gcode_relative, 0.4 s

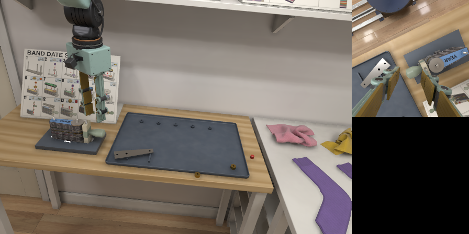R 677 -93 163, 1 0 -100, 55 83 1, 55. Base. Camera -104 -395 644, 86 1 -52, 6 -100 8

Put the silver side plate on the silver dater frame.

G91 G1 X-10.9 Y-23.1 Z-5.2 A0.3 B-0.1 C33.1 S55.3
